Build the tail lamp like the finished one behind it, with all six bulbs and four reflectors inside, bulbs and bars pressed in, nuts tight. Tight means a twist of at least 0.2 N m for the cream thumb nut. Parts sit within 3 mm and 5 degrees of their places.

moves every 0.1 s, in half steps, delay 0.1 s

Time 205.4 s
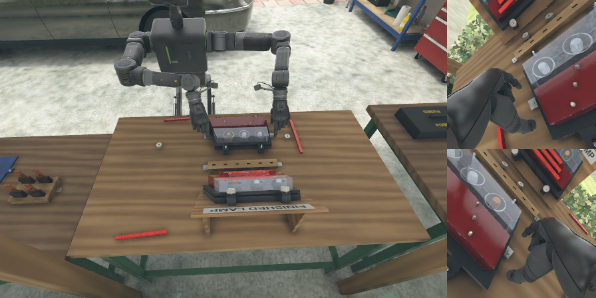C551 R477683428500600500533500405058t515498625i515598626m506544574r490540566l479539559e391634473 L559683432500600500496500600047t515495625i515411626m506457574r490460566l479461560e573630533

Rt500490498
hold
hold
hold
R490496509500502500500t500502501i500497501
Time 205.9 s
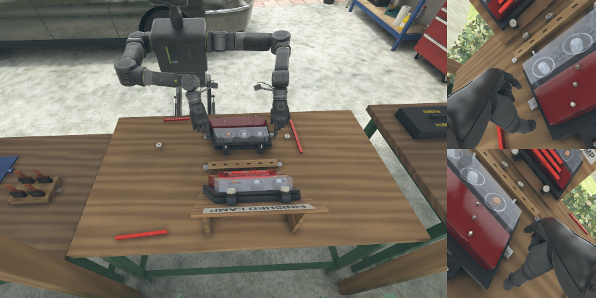C551 R477683428500600500533500405072t515488623i515605624m506544574r490540566l479539559e391634473 L559683432500600500496500600047t515495625i515411626m506457574r490460566l479461560e573630533

R479496516500506500500t500508501i500492501
R471496521500508500500t500511501i500489501
R465496527500508500500t500514501i500488500
R457496533500508500500i500487491
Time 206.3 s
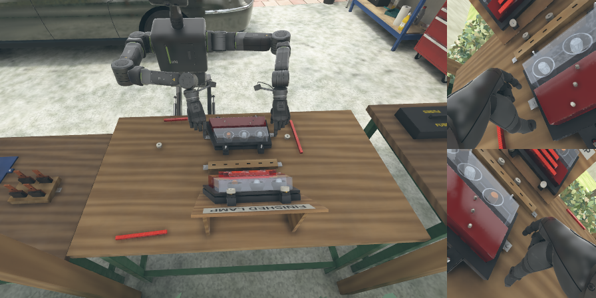C551 R472682431500600500528500404055t515498625i515594625m506544574r490540566l479539559e386634472 L559683432500600500496500600047t515495625i515411626m506457574r490460566l479461560e573630533

R449496539500508500500t500505499i500487485e455488501
R443498544500508500500t500501497i501489484
R438500548501510501500t501504493i502490490
R435502551501510501500t501510486i502489496 L499498501
